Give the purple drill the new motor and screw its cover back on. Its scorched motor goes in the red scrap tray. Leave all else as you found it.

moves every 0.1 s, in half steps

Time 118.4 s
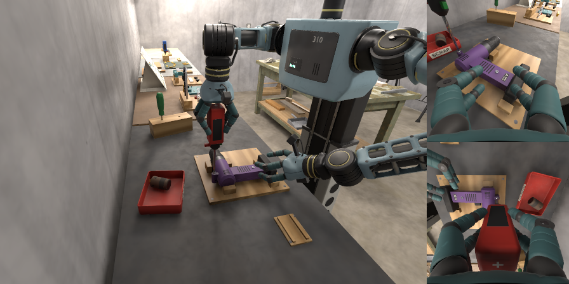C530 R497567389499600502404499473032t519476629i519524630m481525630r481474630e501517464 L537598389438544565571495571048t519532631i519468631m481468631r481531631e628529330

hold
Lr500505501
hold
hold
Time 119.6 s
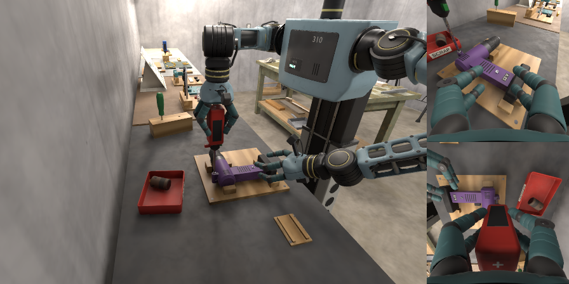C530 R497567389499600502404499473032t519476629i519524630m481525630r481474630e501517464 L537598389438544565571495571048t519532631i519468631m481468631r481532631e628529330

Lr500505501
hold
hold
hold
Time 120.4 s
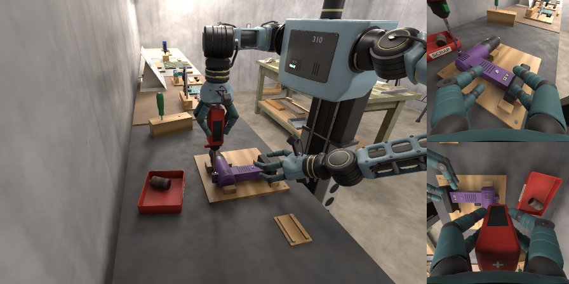C530 R497567389499600502404499473032t519476629i519524630m481525630r481474630e501517464 L537598389438544565571495571048t519532631i519468631m481468631r481532631e628529330

R501510504
Lr500505501
hold
hold
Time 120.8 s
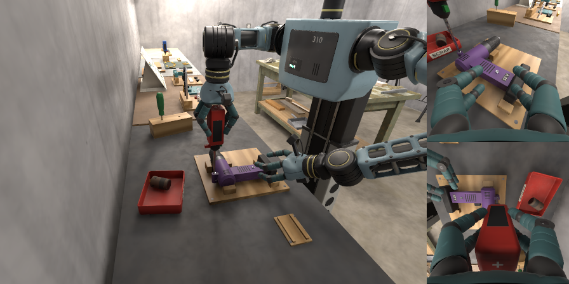C530 R497567389499600502404499473032t519476629i519524630m481525630r481474630e501517464 L537598389438544565571495571048t519532631i519468631m481468631r481532631e628529330

hold
hold
hold
hold
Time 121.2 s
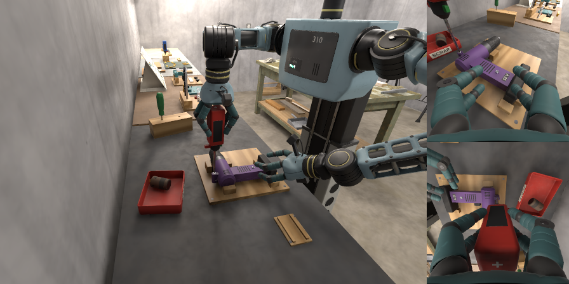C530 R497567389499600502404499472032t519475629i519524630m481525630r481474630e501517464 L537598389438544565571495571048t519532631i519468631m481468631r481532631e628529330

hold
R498510502
Lr500506501
hold
R501510504
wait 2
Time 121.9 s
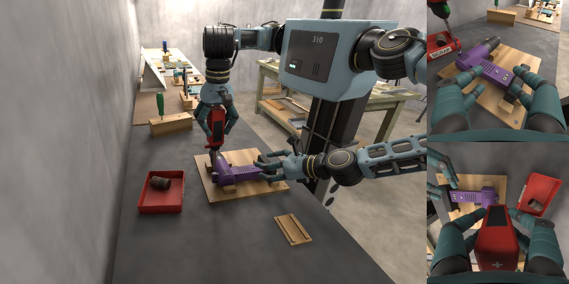C530 R497568389499600502404499471032t519475629i519524630m481525630r481474630e501517464 L537598389438544565571495571048t519532631i519468631m481468631r481532631e628529330

R501506504500490500500 L501490504
R501504504500476500500 L502474500t500506500i500494500m500494500r500512500
R501500504500472500500 L505454481t500516500i500484500m500484500r500520499
R501494504500476500500 L513442457r500512499
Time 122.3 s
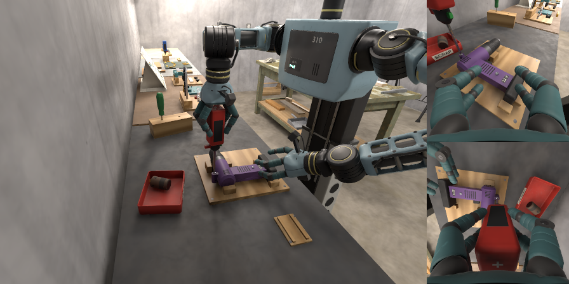C530 R497567389498600502408499460032t519476629i519524630m481525630r481474630e501517464 L537595388438544565571495571059t519538631i519463631m481463631r481543632e630526331

R501482504 L516438442i500489500m500489500r500506499
R501466504500494500500 L518440440
R497444515500504500500 L513458459r500499500
R491434530500512500500
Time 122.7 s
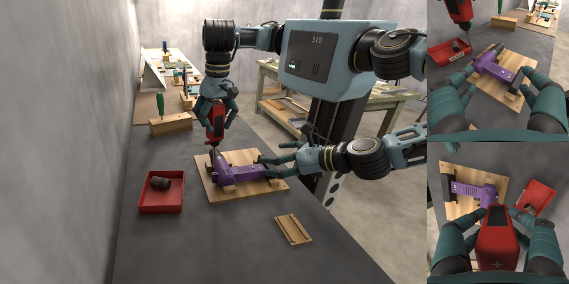C530 R497562389498600502411499455032t519475629i519524630m481525630r481474630e501515465 L540585378438544565571496571079t519548631i519453631m481452631r481549631e638518333

R478448561500524500500
R468472585500534500500
R463492602500540500500
R462498606500542500500
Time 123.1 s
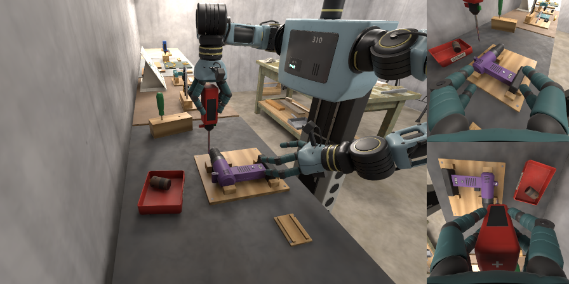C530 R492556402498600502404499472032t519475629i519524630m481525630r481474630e495513477 L540584377438544565571495571079t519548631i519452631m481452631r481548631e638517334

R462498606500544500500
R461498604500544498500
R461498604500544498500
R461500604502544498500
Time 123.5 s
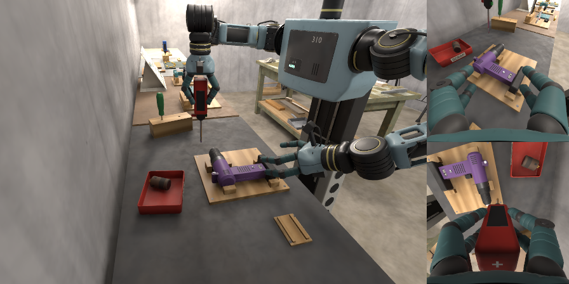C530 R485556420499600501400499499032t519475629i519524630m481525630r481474630e490514495 L540584377438544565571496571079t519548631i519452631m481452631r481548631e638517334

R460500607502544500500
R460500607502544500500
R462498606500544500500
R462498606500544500500
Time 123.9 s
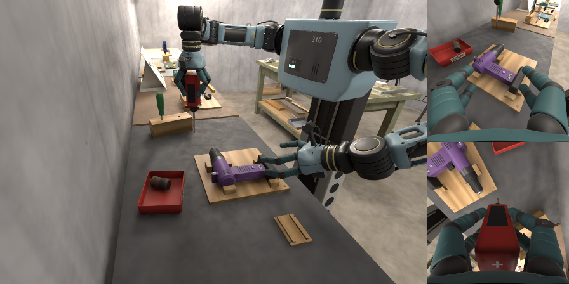C530 R477556439500600502403499526032t519475629i519524630m481525630r481474630e490515512 L540584377438544565571496571079t519548631i519452631m481452631r481548631e638517334

R461498604500544500500
R461498604502544500500
R461498604502544500500
R461498604502544500500
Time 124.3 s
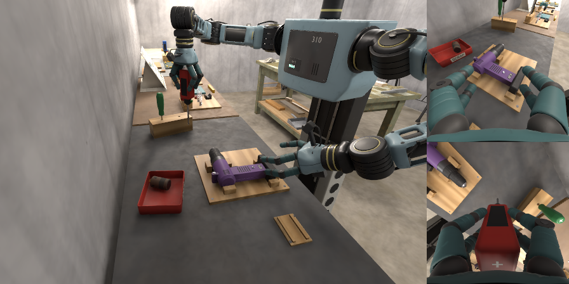C530 R470556457500600501414500551032t519475629i519524630m481525630r481474630e494516528 L540584377438544565571496571079t519548631i519452631m481452631r481548631e638517334

R461498604500544500500
R461498604500544500500
R461498604500542500500
R461498604500542500500
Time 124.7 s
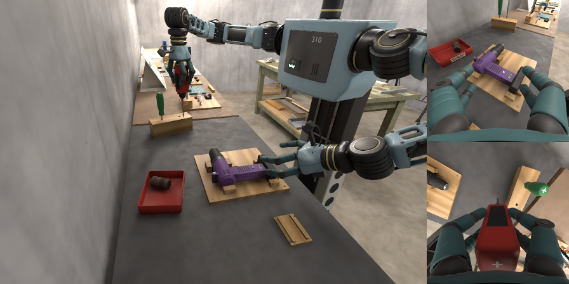C530 R463556476501600501431500573032t519475629i519524630m481525630r481474630e501517540 L540584377438544565571496571079t519548631i519452631m481452631r481548631e638517334

R463498602500542500500
R464500596502542500500
R474512572502530500500
R485524541502518500500
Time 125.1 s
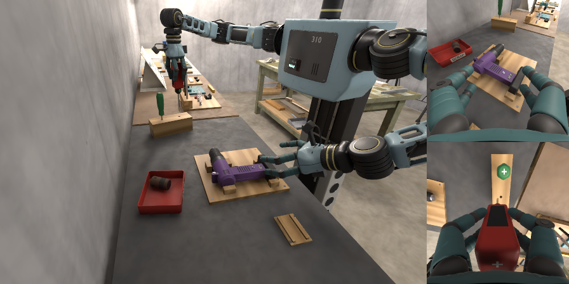C530 R456557493502600500451501587032t519475629i519524630m481525630r481474630e506517548 L540584378438544565571496571079t519548631i519452631m481452631r481548631e638517334

R497522517
hold
R502500500500500502500
hold
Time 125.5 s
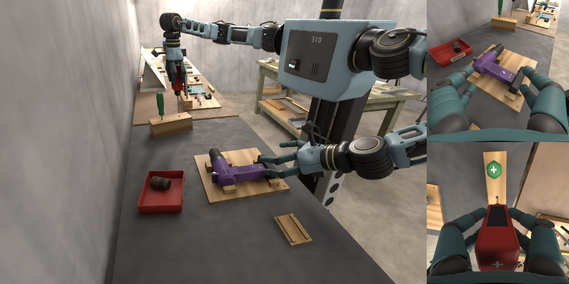C530 R455560495502600501454500589032t519475629i519524630m481525630r481474630e507518549 L540584377438544565571496571079t519548631i519452631m481452631r481548631e638517333

hold
hold
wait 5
R506496499 L504500497
hold
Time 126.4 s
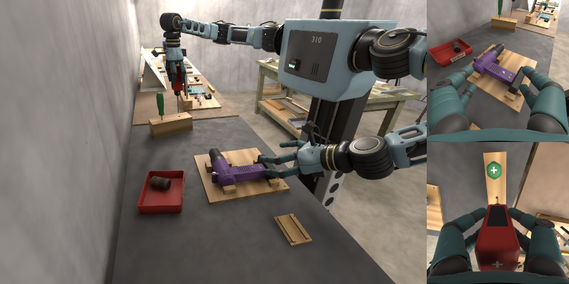C530 R455560495501600501454500589032t519475629i519524630m481525630r481474630e507518549 L540584377438544565571496571079t519548631i519452631m481452631r481548631e638517334

hold
hold
hold
R504504497
R506514497498498500500
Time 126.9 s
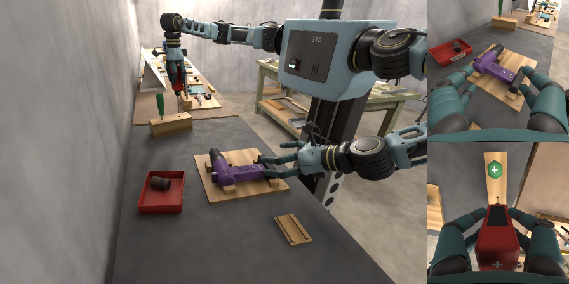C530 R455560495501600501454500589032t519475629i519524630m481525630r481474630e507518549 L540584377438544565571496571079t519548631i519452631m481452631r481548631e638517334

R506524497
R504534499
R502544500
R502554500
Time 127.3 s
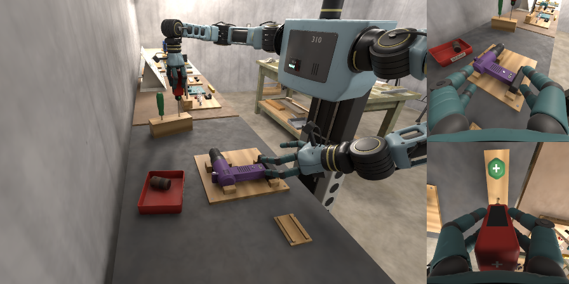C530 R456567494501600500453500588032t519475629i519524630m481525630r481474630e508520549 L540584377438544565571496571079t519548631i519452631m481452631r481548631e638517334

R502560500
R504560499
R504548501e498504498
R504530499
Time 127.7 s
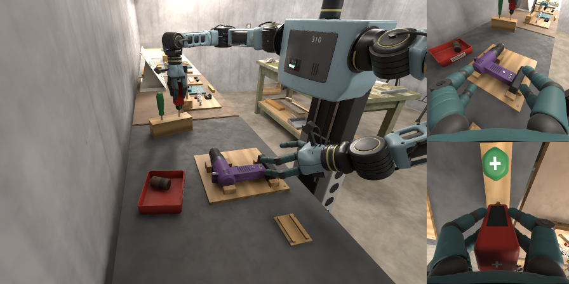C530 R456578494502600500453500588032t519475629i519524630m481525630r481474630e508522549 L540584377438544565571496571079t519548631i519452631m481452631r481548631e638517334

R502512500
hold
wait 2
R504498499t500513496i500479492m500478492r500522493
Rt500499500i500501500m500499500r500499500
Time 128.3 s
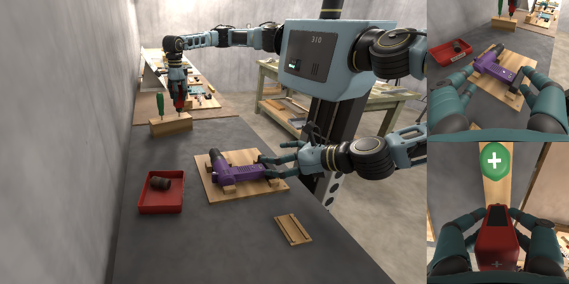C530 R456580494501600500453500588033t520475629i519525630m481525630r481473630e508522549 L540584377438544565571496571079t519548631i519452631m481452631r481548631e638517334

Rt500498500i500502500m500502500r500498500
Rt500496500i500503500m500504500r500496500
Rt499494500i500506500m500506500r500495500
Rt499493501i500508500m500507500r500495500
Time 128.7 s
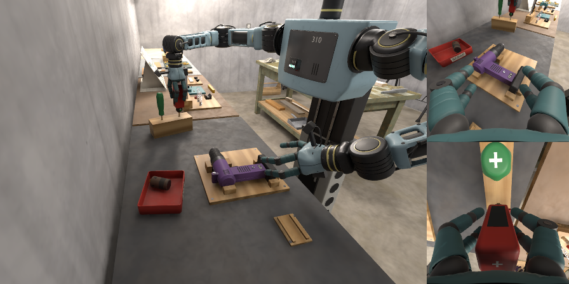C530 R456580494501600500453501588044t519469630i519530630m481530631r481469630e508522549 L540584377438544565571496571079t519548631i519452631m481452631r481548631e638517334

Rt499496501m500505500
Rt500498501i500503500
R500478502t500489501i500511501m500511501r500489501
R500438502t500486501i500514501m500514501r500486501
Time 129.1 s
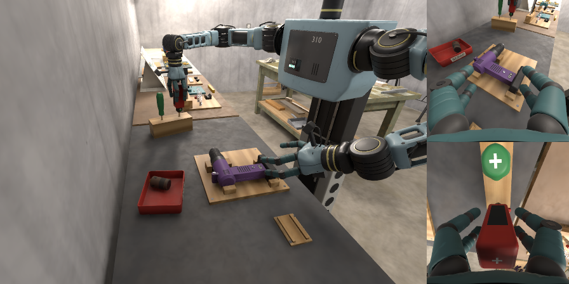C530 R456578494501600500453501588061t519461631i519538631m481538631r481462631e508521549 L540584377438544565571496571079t519548631i519452631m481452631r481548631e638517334

R502402502t500488500
R504386501r500493500
R500394500501500506500
R491418497500500520500
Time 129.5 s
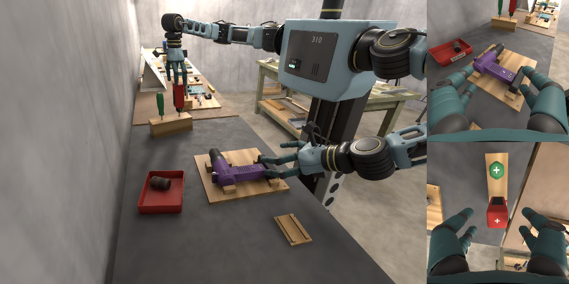C530 R455559494499600500453500588079t519452631i519547631m481547632r481453631e508518549 L540584377438544565571496571079t519548631i519452631m481452631r481548631e638517334

R485440495497500531500
R483452495496500537500
R483454497495500540500 L502498502
R485454497495500541500
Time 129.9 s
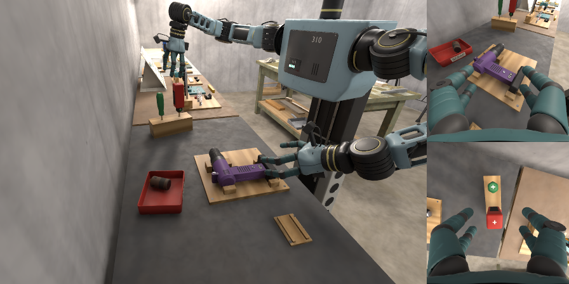C530 R451550493476597498454491589079t519452631i519548631m481547632r481453631e510516552 L540584377438544565571496571079t519548631i519452631m481452631r481548631e638517334

R485454497495500541500
R483454495497500541500
R483456495497500539500
R483456495497500539500
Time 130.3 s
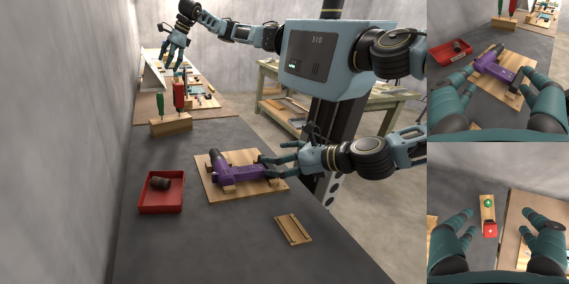C530 R447541492452588496458482589079t519452631i519548631m481547632r481453631e514516555 L540584377438544565571496571079t519548631i519452631m481452631r481548631e638517334

R483456495495500541500
R483456495495500541500
R487464496496500533500
R494478499
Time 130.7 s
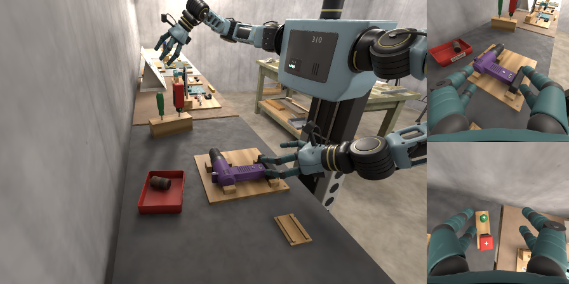C530 R444534491434574494463475589079t519452631i519548631m481547632r481453631e517516558 L540584377438544565571496571079t519548631i519452631m481452631r481548631e638517334

R498492500499500508500
hold
hold
hold
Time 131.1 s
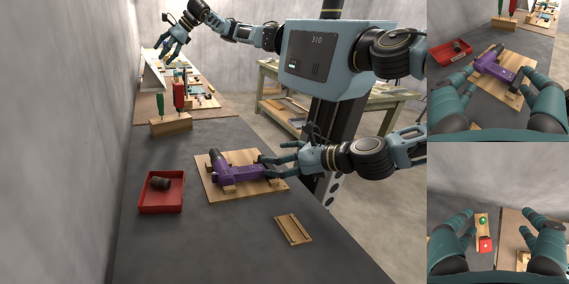C530 R443534491432573494464474589079t519452631i519548631m481547632r481453631e518516558 L540584377438544565571496571079t519548631i519452631m481452631r481548631e638517334

hold
hold
R502498502
hold
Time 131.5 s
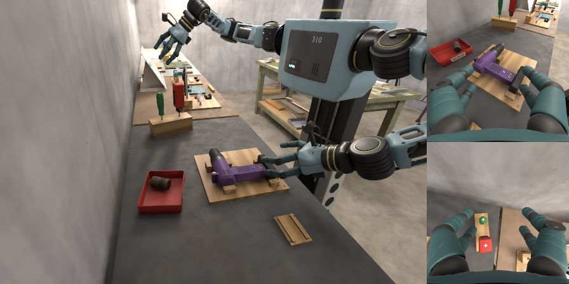C530 R444534491432573493464474589079t519452631i519548631m481547632r481453631e518516558 L540584377438544565571496571079t519548631i519452631m481452631r481548631e638517334

hold
hold
hold
hold
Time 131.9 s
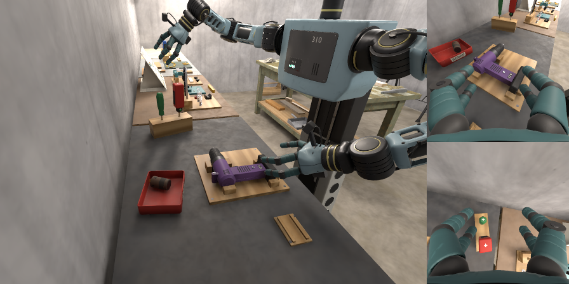C530 R444534491432573494464474589079t519452631i519548631m481547632r481453631e518516558 L540584377438544565571496571079t519548631i519452631m481452631r481548631e638517334

done
